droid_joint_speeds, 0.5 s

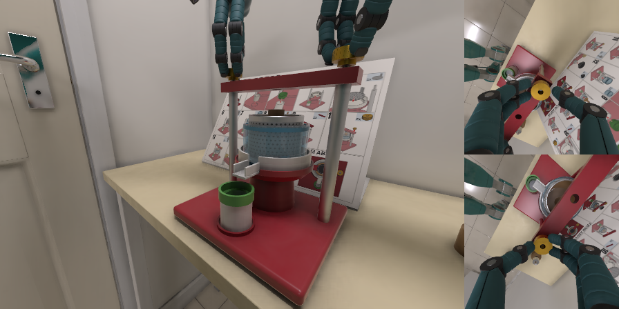R joints 155 36 -98 92 128 -79 50, 422 70 238, 1 0 -100, 86 50 1, 19, tips 0 -18 144, 12 18 146, -12 18 146. L joints 128 84 -73 113 -67 100 83, 448 239 237, -1 0 -100, 92 39 -1, 32, tips 0 25 145, 12 -24 147, -12 -24 146. Torso joints 363. Base. Head 34 15. Camera 170 53 174, 80 55 -26, 56 -83 0

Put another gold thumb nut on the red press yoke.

[0.10, -0.06, -0.13, -0.05, 0.11, 0.03, 2.10, 0.97, 0.000, 0.000, 0.000, 0.000, 0.000, 0.000, 0.000, 0.000, 0.000, 0.13, 0.02, -0.16, 0.01, 0.03, -0.05, 2.06, 0.81, 0.000, -0.011, 0.000, 0.000, 0.009, 0.000, 0.000, 0.010, 0.000, -0.001, 0.000, 0.000, 0.000, 0.00, 0.00]
